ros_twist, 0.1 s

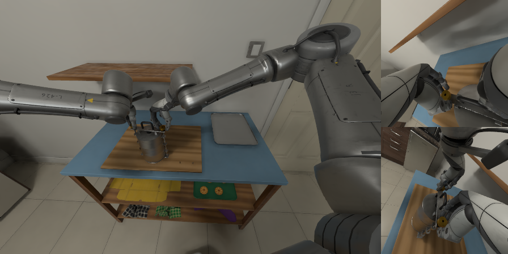R 595 -9 209, 0 -1 -100, 68 74 0, 26, tips 15 30 134, 25 72 135, 7 72 135, -11 45 68. L 642 118 211, 0 -1 -100, -92 -39 1, 26, tips 15 -30 134, 26 -72 135, 7 -72 135, -10 -43 70. Base. Head -14 38. Camera 141 -22 552, 76 -19 -62, -24 -97 0

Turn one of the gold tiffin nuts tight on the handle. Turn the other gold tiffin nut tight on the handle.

right_twist: {linear: {x: -0.003, y: 0.004, z: 0.002}, angular: {x: 0.00, y: 0.00, z: 0.00}}
right_gripper: {position: 0.026}
right_thumb: {thumb_x: 0.000, thumb_y: 0.000, thumb_z: 0.000}
right_index: {index_x: 0.000, index_y: 0.000, index_z: 0.000}
right_middle: {middle_x: 0.000, middle_y: 0.000, middle_z: 0.000}
right_ring: {ring_x: 0.000, ring_y: 0.000, ring_z: 0.000}
left_twist: {linear: {x: -0.003, y: 0.004, z: 0.001}, angular: {x: 0.00, y: 0.00, z: 0.00}}
left_gripper: {position: 0.027}
left_thumb: {thumb_x: 0.000, thumb_y: 0.000, thumb_z: 0.000}
left_index: {index_x: 0.000, index_y: 0.000, index_z: 0.000}
left_middle: {middle_x: 0.000, middle_y: 0.000, middle_z: 0.000}
left_ring: {ring_x: 0.000, ring_y: 0.000, ring_z: 0.000}
cmd_vel: {linear: {x: 0.000, y: 0.000}, angular: {z: 0.00}}
head: {pan: 0.00, tilt: 0.00}
